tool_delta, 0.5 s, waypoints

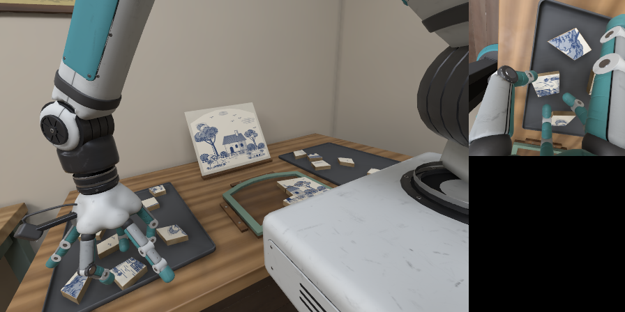R -231 296 314, 0 100 0, 20 0 98, 61, tips 0 -38 147, 113 -37 129, 23 31 147, -23 31 147, -113 -37 129. Base. Camera 341, -3 34 94, 100 9 0

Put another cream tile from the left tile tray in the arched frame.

R502500516500500500494t500503499i500500500m497497499r502497499l501501501 B500500500
